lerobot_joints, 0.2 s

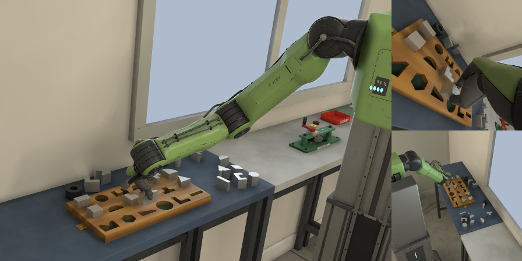R joints 6 38 74 -112 84, 293 -524 92, -45 12 -89, -31 -95 3, 4, tips 15 32 124, 16 58 126, 7 45 63, -10 43 55. Torso joints 896. Camera 1247 259 786, -77 -52 -37, -59 80 12
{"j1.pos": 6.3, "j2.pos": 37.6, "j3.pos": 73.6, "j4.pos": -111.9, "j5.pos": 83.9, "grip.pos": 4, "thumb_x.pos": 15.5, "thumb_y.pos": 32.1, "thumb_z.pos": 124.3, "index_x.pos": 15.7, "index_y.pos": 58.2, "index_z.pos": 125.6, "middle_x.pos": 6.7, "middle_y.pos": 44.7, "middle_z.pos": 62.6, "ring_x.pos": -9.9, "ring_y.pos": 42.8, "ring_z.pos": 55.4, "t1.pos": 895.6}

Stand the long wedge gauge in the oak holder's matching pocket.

{"j1.pos": 6.5, "j2.pos": 37.1, "j3.pos": 71.5, "j4.pos": -110.5, "j5.pos": 84.8, "grip.pos": 0, "thumb_x.pos": 17.2, "thumb_y.pos": 51.4, "thumb_z.pos": 117.3, "index_x.pos": 18.8, "index_y.pos": 39.9, "index_z.pos": 118.4, "middle_x.pos": 6.6, "middle_y.pos": 44.3, "middle_z.pos": 63.3, "ring_x.pos": -9.9, "ring_y.pos": 42.4, "ring_z.pos": 55.8, "t1.pos": 895.7}
